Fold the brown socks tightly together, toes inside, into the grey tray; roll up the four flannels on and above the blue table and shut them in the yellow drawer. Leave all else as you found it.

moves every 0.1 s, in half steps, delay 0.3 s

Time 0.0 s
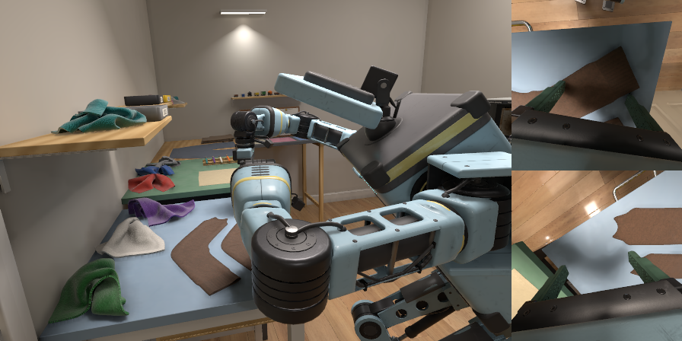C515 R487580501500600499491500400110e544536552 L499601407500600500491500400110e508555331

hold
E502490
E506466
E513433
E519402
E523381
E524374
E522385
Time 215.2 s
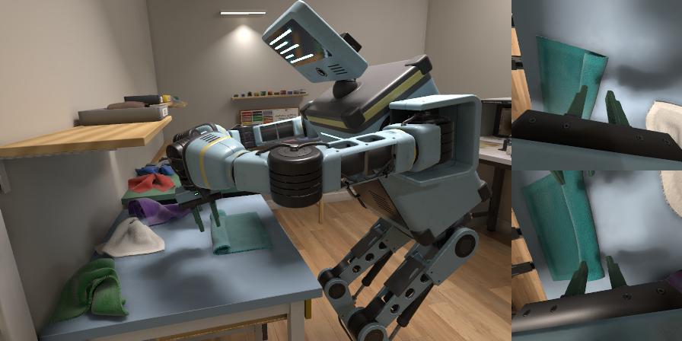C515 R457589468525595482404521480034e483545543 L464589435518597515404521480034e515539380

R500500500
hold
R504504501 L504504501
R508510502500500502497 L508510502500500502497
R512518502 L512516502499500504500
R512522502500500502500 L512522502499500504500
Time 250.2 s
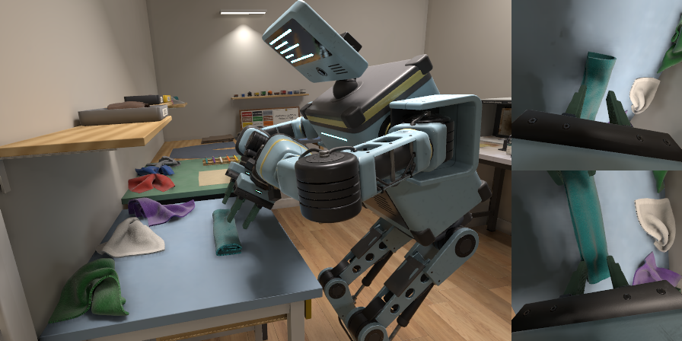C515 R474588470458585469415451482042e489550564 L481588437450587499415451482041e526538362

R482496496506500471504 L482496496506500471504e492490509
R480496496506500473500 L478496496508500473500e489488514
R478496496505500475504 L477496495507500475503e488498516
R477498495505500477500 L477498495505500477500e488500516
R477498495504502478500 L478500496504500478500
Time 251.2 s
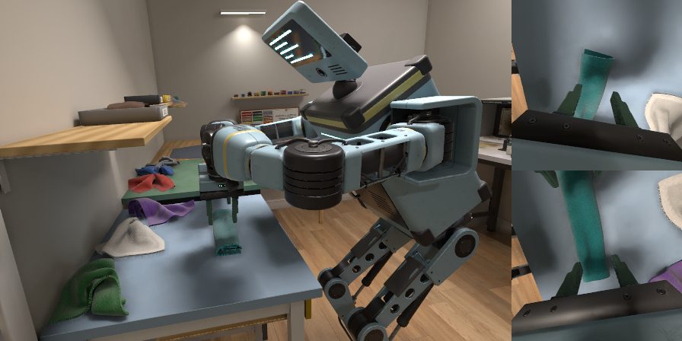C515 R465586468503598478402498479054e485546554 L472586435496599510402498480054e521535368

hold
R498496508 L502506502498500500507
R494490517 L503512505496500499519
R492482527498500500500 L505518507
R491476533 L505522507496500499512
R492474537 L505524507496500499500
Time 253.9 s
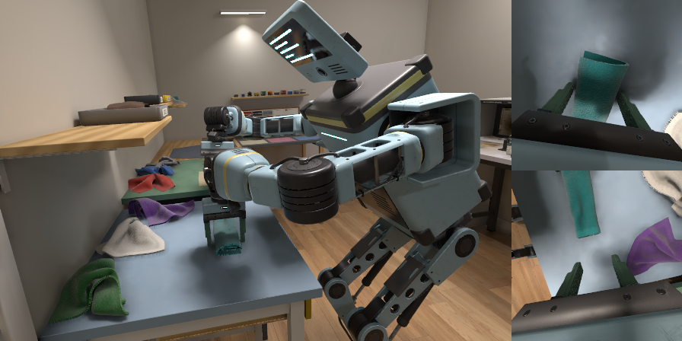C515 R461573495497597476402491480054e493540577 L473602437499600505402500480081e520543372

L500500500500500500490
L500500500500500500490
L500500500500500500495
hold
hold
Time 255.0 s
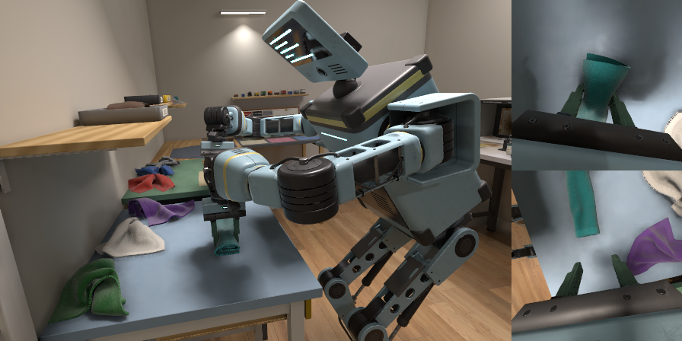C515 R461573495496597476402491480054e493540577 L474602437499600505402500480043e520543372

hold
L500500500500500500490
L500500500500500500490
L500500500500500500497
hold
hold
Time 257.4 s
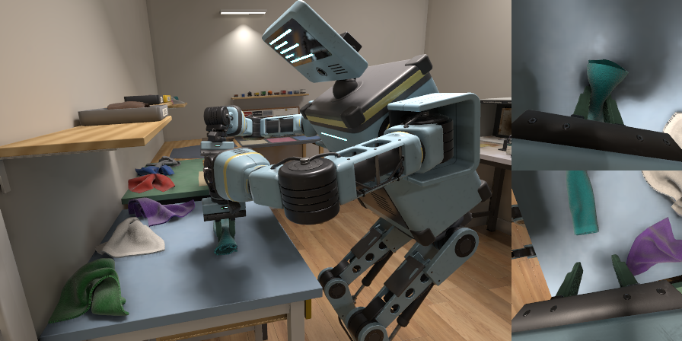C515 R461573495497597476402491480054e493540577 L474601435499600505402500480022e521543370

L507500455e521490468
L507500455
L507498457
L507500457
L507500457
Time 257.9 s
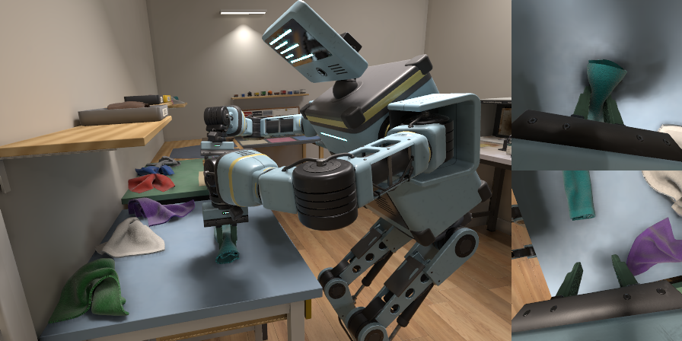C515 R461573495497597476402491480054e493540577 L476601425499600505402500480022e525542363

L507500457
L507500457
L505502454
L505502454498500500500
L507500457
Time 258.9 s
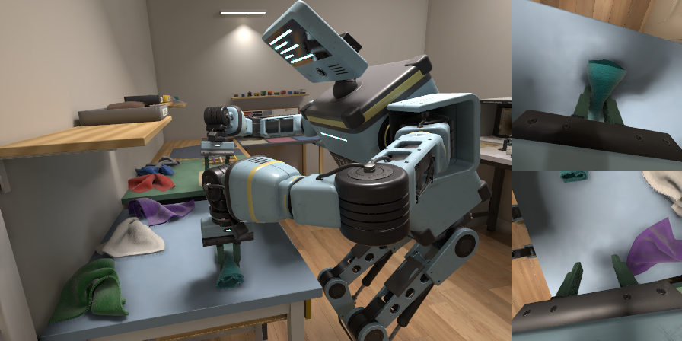C515 R461573495496597476402491480054e493540577 L480601400499600505402500480022e540541349

hold
L500500500
L500500500500500500508
L500500500
hold
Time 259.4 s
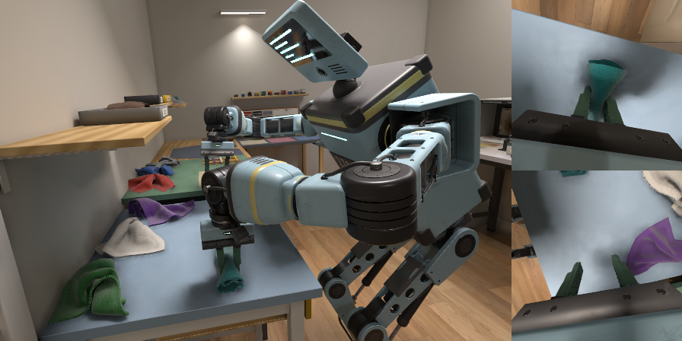C515 R461573495497597476402491480054e493540577 L480601399499600504402500480022e540540348

hold
L500500500500500500516
hold
L500500498500500500518
hold
L500498500500500500518
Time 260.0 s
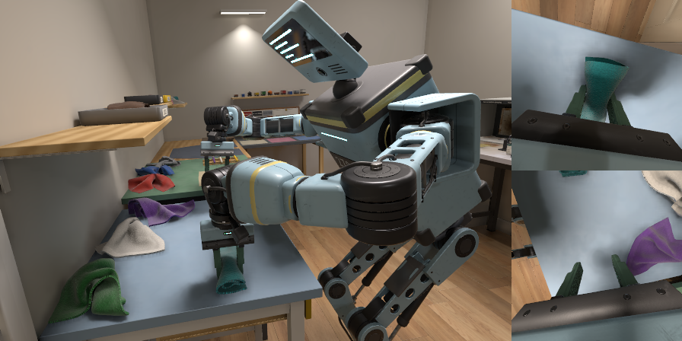C515 R461573495497597476402491480054e493540577 L480601399499600505402500480044e541540348

hold
L500498500502500500512
L500490500
L500480500
L502464500
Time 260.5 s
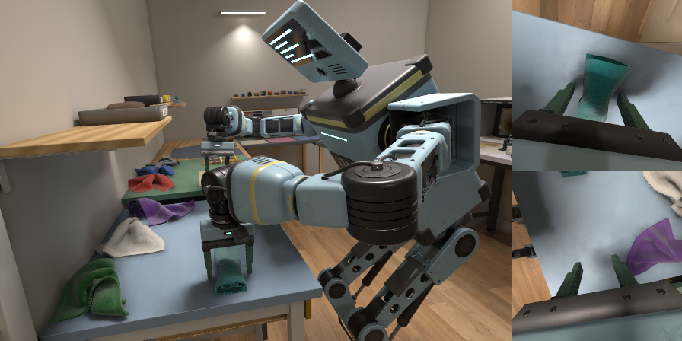C515 R461573495496597476402491480054e493540577 L480601398499600505402500480085e541540348

L504452501500500500496
L504446501
L504444501500500502485
L507446506501500506500
L512448511502500509488e512474490
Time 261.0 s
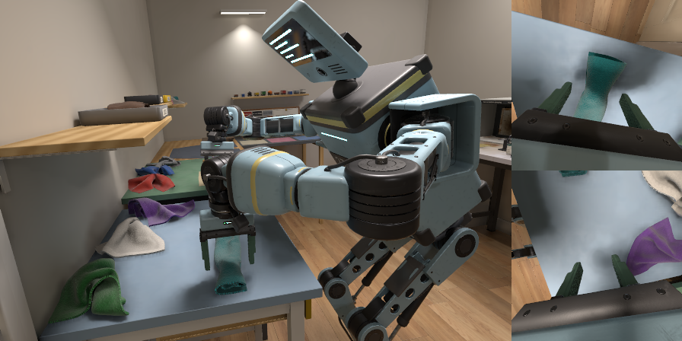C515 R461573495497597476402491480054e493540577 L480594399499600505402500480087e541538347

L518450514504500509500
L519454514505500507495
L518464514503500507500
L514476511501500504500
L507488506
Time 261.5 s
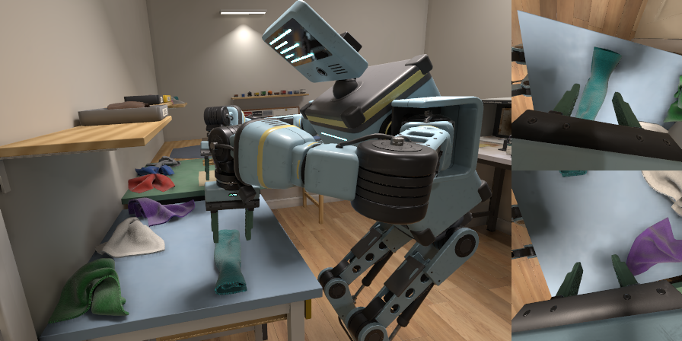C515 R461573495497597476402491480054e493540577 L483579401493599507402494480060e544531345

hold
L500500500
hold
hold
B500496500
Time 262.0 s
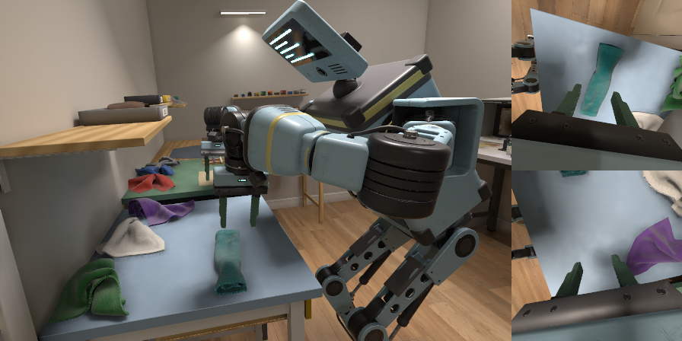C515 R461573495497597476402491480054e493540577 L486573403489599508403491479056e545529344

B500490500
B500483500
B500477500
B500472500
B500468499
B500467499
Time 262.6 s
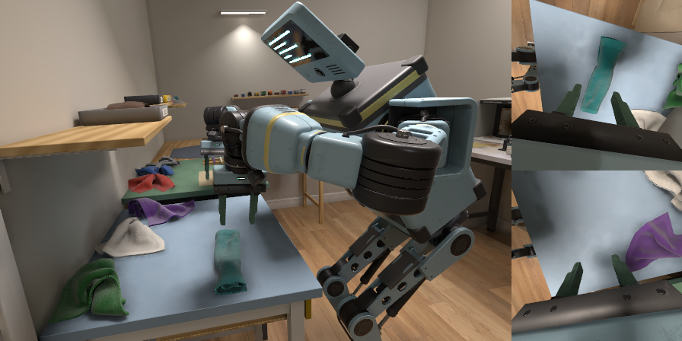C515 R460573501496597476402491480054e491540583 L484573409489599508403491479056e544529350

B500467500
B501469500
B501472500
B500477500
B500483500
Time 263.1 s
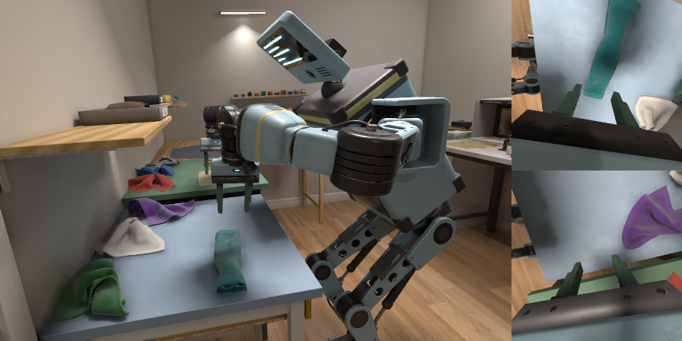C515 R457573517496597476402491480054e489540598 L481573425490599508403491480056e541529364

B500490499
hold
hold
hold
hold
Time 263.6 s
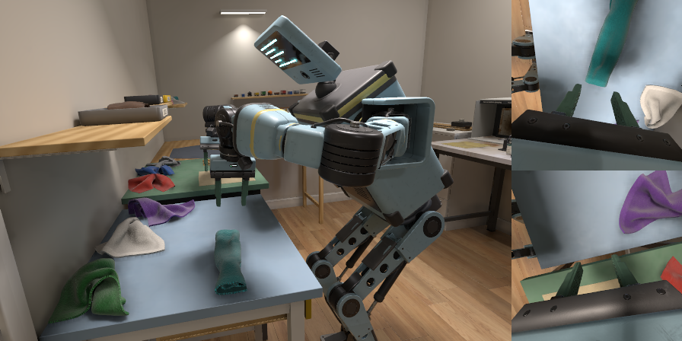C515 R455573527496597476402491480054e486540609 L479573435490599508402491480056e538529375

hold
L490500508496506501497
L479502514493512503495
L465504523489520504500
L455506530487524505497
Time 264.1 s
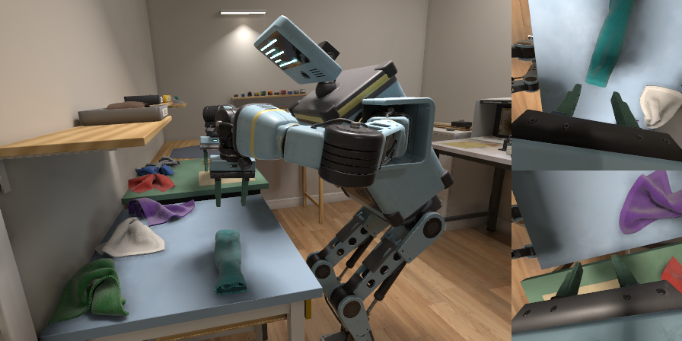C515 R455573526496597476402491480054e486540609 L478573435489599507402491481053e537529376

L452506533485526505500
L452508533485526505497
L450508535485528505500
L450508535484528507497
L450510535484526507500
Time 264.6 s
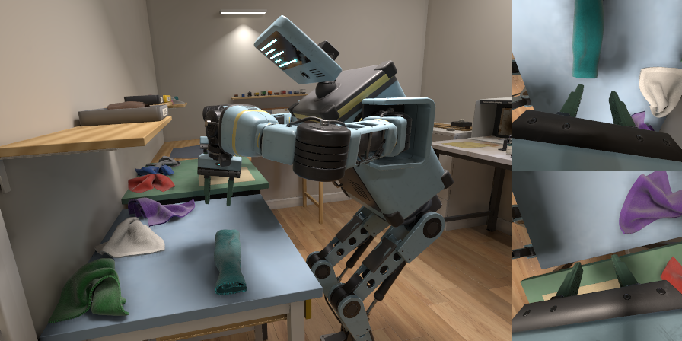C515 R455573527496597476402491480054e486540609 L468575442486599499401486502045e528529384

L448510534484526507497
L448510534487526505500e465488552
L448510534487528505500e470492549
L448510534484528507500e471496551
L447514538484526507500
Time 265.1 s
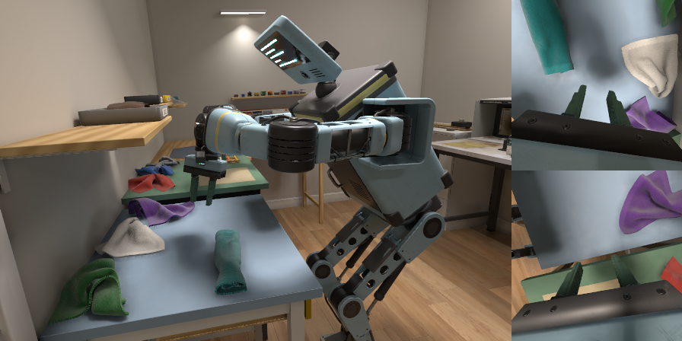C515 R455573527496597476402491480054e486540609 L454577451480597489406484530039e516528397

L445514538484526507500
L445518538485528505497
L446518536487526505500
L445518538486526507500
L445518538486526507500
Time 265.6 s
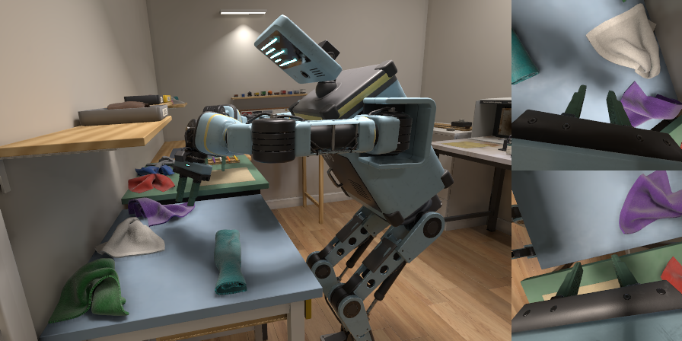C515 R455573527496597476402491480054e486539609 L438581462470594481419486557036e506528416

L447520538487526505500
L447520538487526505500
L448520536487524505497
L457518530489520506497
L469512522491514504500
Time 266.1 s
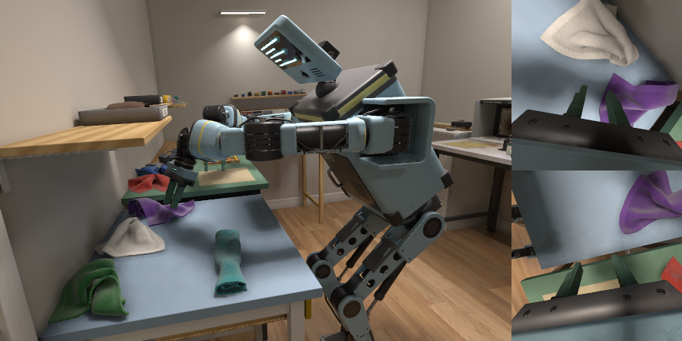C515 R455573527496597476402491480054e486539609 L424586472462590478435491575036e502530430

L484506509
L495502503500502502500
hold
hold
hold
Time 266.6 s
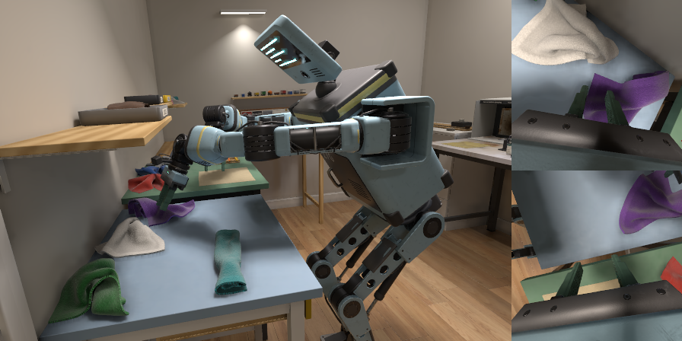C515 R455573527496597476402491480054e486539609 L416589478456587476445495584033e501534444

hold
L496504497500502500500
L495508495
L493512493500504500500
L489514492500506500500
L489518492500508500500
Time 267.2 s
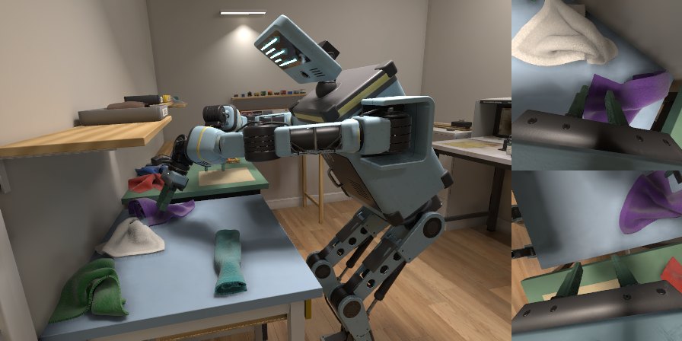C515 R455573527496597476402491480054e486539609 L415590477455586477446495584033e501534444

L493520496500508500500
L495522497500506500500
L498522498500504500500
L500522500
L500522500500502500500
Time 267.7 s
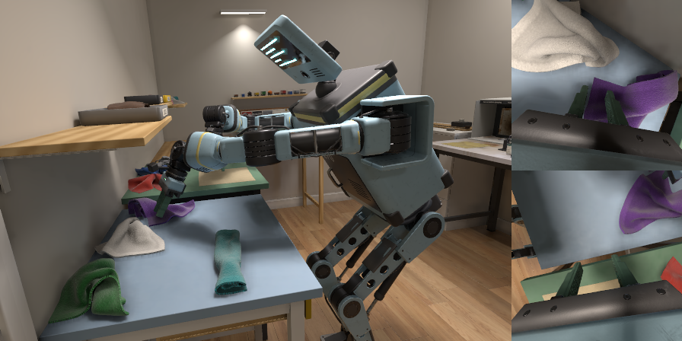C515 R455573527496597476402491480054e486539609 L413594476454586480452495587033e501536443

L500518500
L500512500
hold
hold
hold
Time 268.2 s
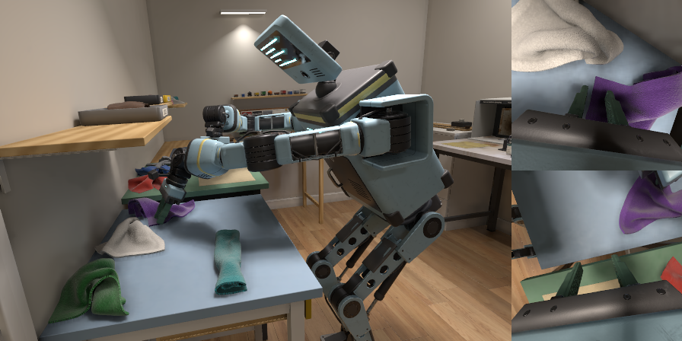C515 R455573527496597476402491480054e486539609 L413600475454586480453495588033e501540443

hold
L498502500
L498504500
L498506500
hold
L498504500
hold
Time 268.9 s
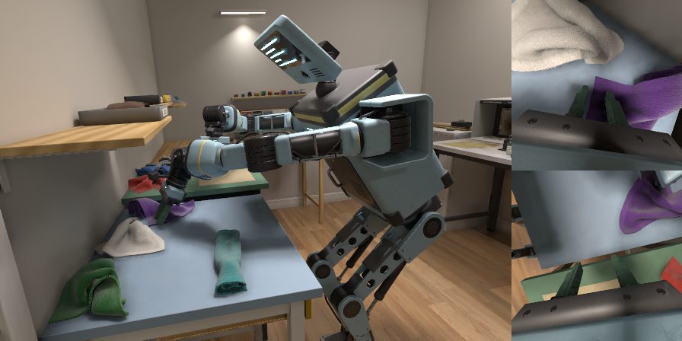C515 R455573527496597476402491480054e486539609 L413601475454586481453495588033e502540444

hold
L500506498500500498494
L498506500
L498504502500500500493
L498504502500500500492
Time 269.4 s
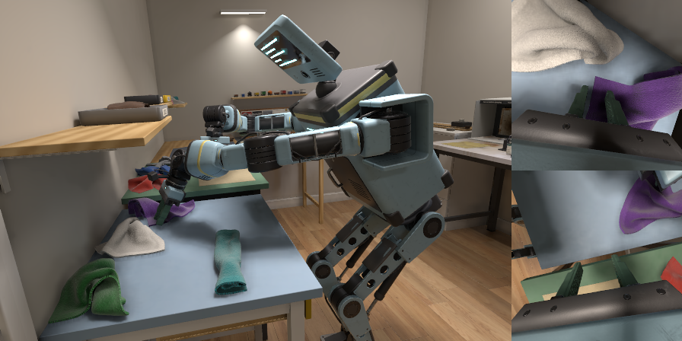C515 R455573527496597476402491480054e486539609 L412601475454586481453495588033e502541444

L498506502500498500490
L500506502500498500496
L499506504498500498497
L497506504
L499506504
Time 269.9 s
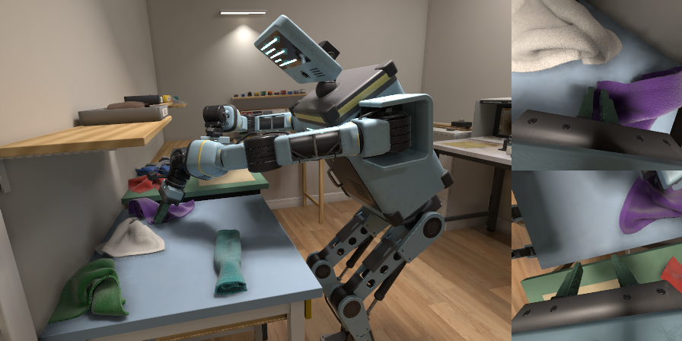C515 R455573527496597476402491480054e486539609 L412601476453586481453494588012e502541446

L499506504500500500497
hold
L499506504
L497506504
hold
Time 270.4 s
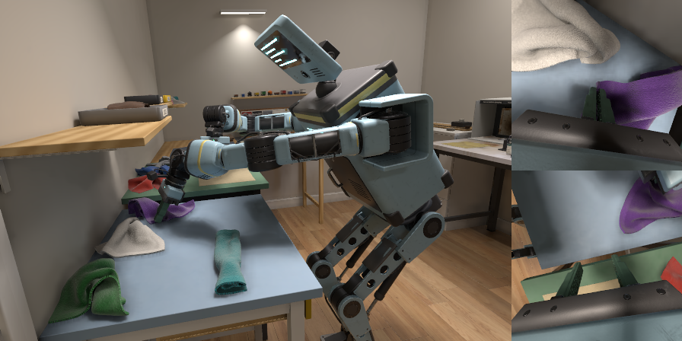C515 R455573527496597476402491480054e486539609 L411601477454586481453495588005e502541448

L500506502500500500490
hold
hold
hold
hold
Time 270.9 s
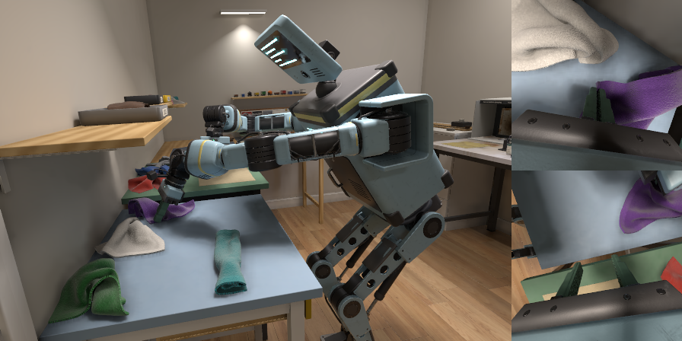C515 R455573527496597476402491480054e486539609 L411601477453586480453495588004e502541449

hold
R498502498 L507500495505494497500
R497502495500500500497 L512494490507488495500
R498504491 L516488483509482496500
R498504489500500500496 L520484480511478496500
R498506489 L525488479511476494500
R498506489 L526494481512476492500
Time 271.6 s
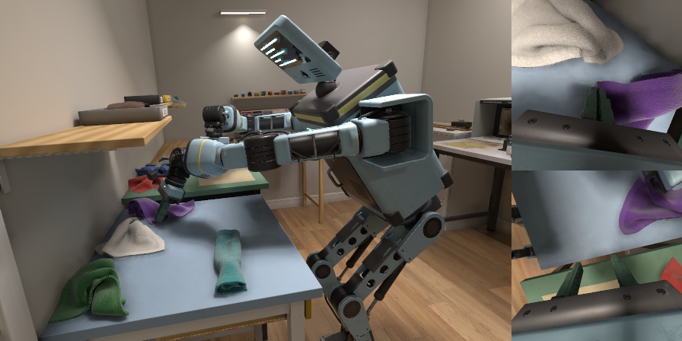C515 R454574526496597476402491480051e486540608 L413599476457588481446492584004e501540445

R496506491 L526496483513476495500
R496504491500500500496 L528498483513476495500
R498504491 L528500483513474495500
R498506491 L528500485511476494500
R495506493 L528500485512476492500
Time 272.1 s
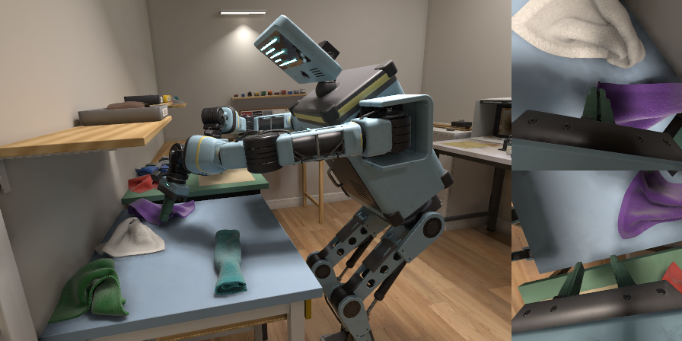C515 R454575523497597476402492480045e485540606 L419597471465592482430487570004e502539438

R495506493500500500496 L529502486514476493500
R496506491 L529502486513474495500
R496506491 L529500488511476494500
R496506491 L531500490511476494500
R494506491500500500497 L533500490511476494500e509498467
